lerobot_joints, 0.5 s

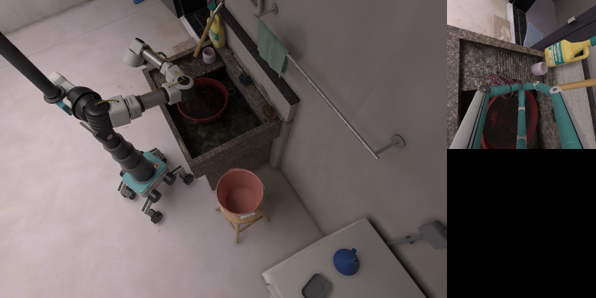R joints 73 23 -82 112 -146 88 -42, 572 55 1004, 66 8 -74, 47 -82 34, 1, tips 0 -6 199, 6 5 200, -6 4 199. Torso joints 450. Base. Camera -89 -1029 2230, 29 32 -90, 60 -79 -9
{"j1.pos": 72.8, "j2.pos": 23.2, "j3.pos": -82.3, "j4.pos": 111.6, "j5.pos": -146.2, "j6.pos": 88.1, "j7.pos": -42.1, "grip.pos": 1, "thumb_x.pos": 0.0, "thumb_y.pos": -5.8, "thumb_z.pos": 198.5, "index_x.pos": 5.5, "index_y.pos": 4.8, "index_z.pos": 199.5, "middle_x.pos": -6.5, "middle_y.pos": 4.4, "middle_z.pos": 198.6, "t1.pos": 450.2, "forward.pos": 0.0, "left.pos": 0.0, "turn_left.pos": 0.0}

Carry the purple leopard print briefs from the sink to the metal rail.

{"j1.pos": 72.8, "j2.pos": 23.2, "j3.pos": -82.3, "j4.pos": 111.6, "j5.pos": -146.2, "j6.pos": 88.1, "j7.pos": -42.1, "grip.pos": 42, "thumb_x.pos": 0.0, "thumb_y.pos": 33.6, "thumb_z.pos": 177.6, "index_x.pos": -43.7, "index_y.pos": -24.8, "index_z.pos": 164.8, "middle_x.pos": 40.4, "middle_y.pos": -23.4, "middle_z.pos": 166.5, "t1.pos": 450.2, "forward.pos": 0.0, "left.pos": 0.0, "turn_left.pos": 0.0}
